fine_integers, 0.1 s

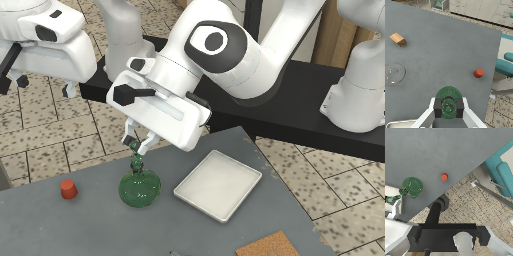R 610 -226 238, 0 0 -100, 0 -100 0, 80. L 607 -66 145, 70 -29 -65, -39 -92 0, 18. Camera 1066 188 643, -71 -23 -67, -31 95 0
60965,-22587,23820,-31414,3,-1,8000,60672,-6632,14504,26593,-5394,12271,1839

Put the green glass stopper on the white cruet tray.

60954,-22595,23821,-31416,9,0,8000,60006,-5001,14799,27240,-5933,11046,0
